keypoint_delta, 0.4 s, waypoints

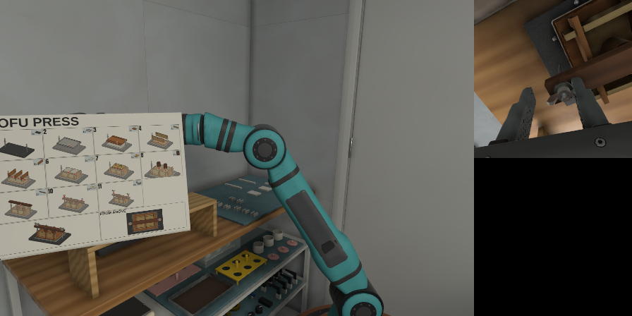R -468 342 902, 0 100 0, 79 0 61, 44. Base. Camera 489, 0 22 98, 100 -1 0

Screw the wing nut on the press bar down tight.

R516504495512499506490499495 B500500500
